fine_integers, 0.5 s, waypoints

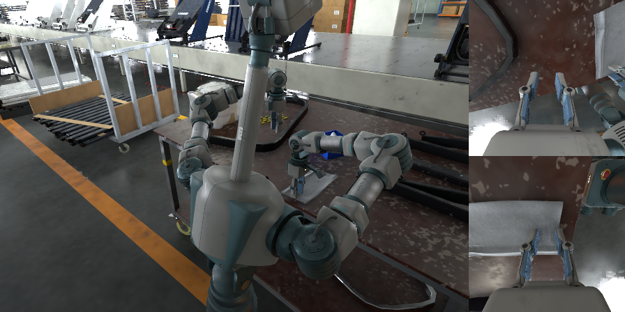R 423 71 817, -1 -1 -100, -100 -6 1, 30. L 565 302 973, 0 0 -100, -34 -94 0, 32. Base. Camera -382 -488 1522, 58 66 -49, 73 -68 -5
42314,7148,81706,22827,-21411,-61,2978,56511,30168,97320,30926,-5339,48,3213,0,0,0

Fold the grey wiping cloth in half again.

43235,7125,81369,22813,-21401,-40,1025,56568,30175,97307,30924,-5339,43,3213,-7,4,0
